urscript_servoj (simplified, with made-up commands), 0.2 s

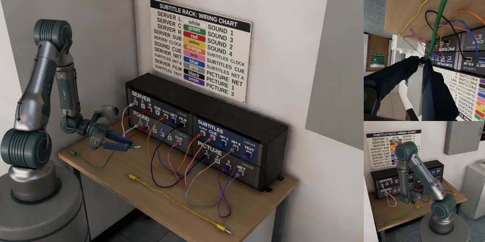R joints -15 39 142 86 -70 12, 412 -137 205, 30 -89 -34, 95 26 16, 13. Torso joints 232. Base. Camera -738 -980 1170, 76 40 -52, 46 -89 -1
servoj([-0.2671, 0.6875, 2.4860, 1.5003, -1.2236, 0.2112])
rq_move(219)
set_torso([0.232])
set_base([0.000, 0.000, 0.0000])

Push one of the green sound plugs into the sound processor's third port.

servoj([-0.3423, 0.5608, 2.4965, 1.5100, -1.2552, 0.0909])
rq_move(246)
set_base([0.000, 0.000, 0.0001])
